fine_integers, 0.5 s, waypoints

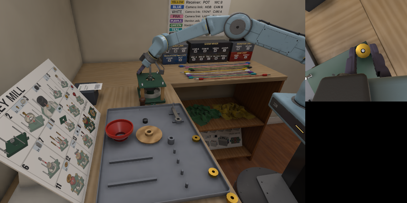R 860 -165 120, 62 -3 -78, -5 -100 0, 27. Camera 711 713 451, 8 -86 -50, -100 -9 0
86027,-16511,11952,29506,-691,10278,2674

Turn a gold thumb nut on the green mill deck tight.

86096,-16478,11951,29284,-1605,10201,4174
